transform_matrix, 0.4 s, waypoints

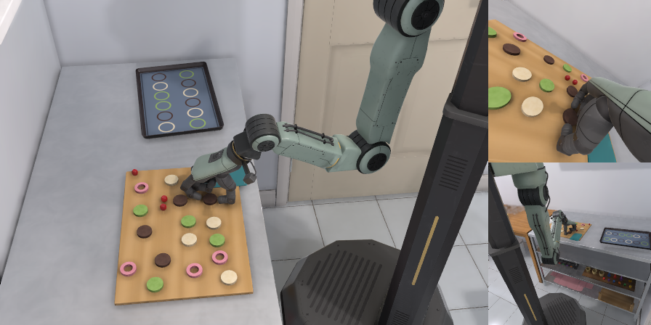R 410 316 807, 2 0 -100, 95 30 2, 24, tips 22 26 128, 22 86 130, 8 53 90, -14 49 80. Base. Camera -112 1126 1796, 35 -66 -67, -89 -46 0
matrix: -0.303 0.953 0.022 0.410 0.953 0.303 0.005 0.316 -0.002 0.022 -1.000 0.807; gripper: 0.024; thumb: 0.022 0.026 0.128; index: 0.022 0.086 0.130; middle: 0.008 0.053 0.090; ring: -0.014 0.049 0.080
base: 0.000 0.000 0.000

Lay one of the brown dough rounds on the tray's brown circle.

matrix: -0.312 0.950 0.021 0.409 0.950 0.312 0.002 0.316 -0.004 0.020 -1.000 0.805; gripper: 0.017; thumb: 0.022 0.030 0.129; index: 0.023 0.081 0.131; ring: -0.013 0.049 0.080
base: 0.000 0.000 -0.001
